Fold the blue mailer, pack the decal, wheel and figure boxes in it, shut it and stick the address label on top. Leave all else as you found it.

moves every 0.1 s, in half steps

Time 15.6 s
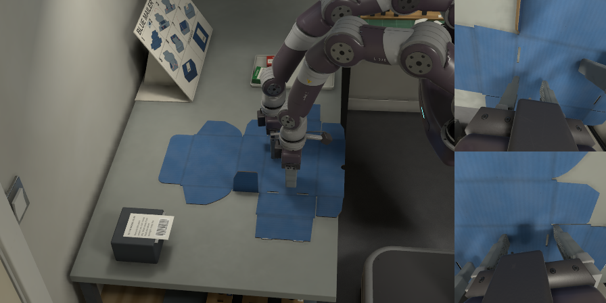C544 R508834601500600500497500600094e550723603 L522831559499600500514500599045e549709547

L610498502
L610502510500500498513
L609504518
L607510522500500498520
L594528525
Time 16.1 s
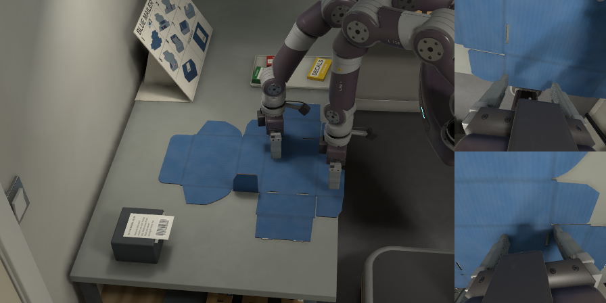C544 R508834601500600500497500600094e550723603 L551831562499600501514500599094e560704555

L578544524
L545542517
L515530509500500498500
L500518504
hold
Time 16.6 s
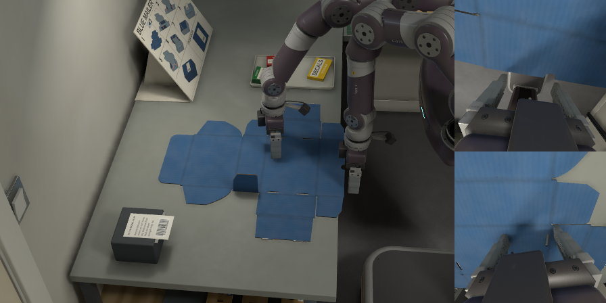C544 R508834601500600500497500600094e550722603 L563839565500600500514500599094e565712562

hold
hold
hold
hold
L494502502
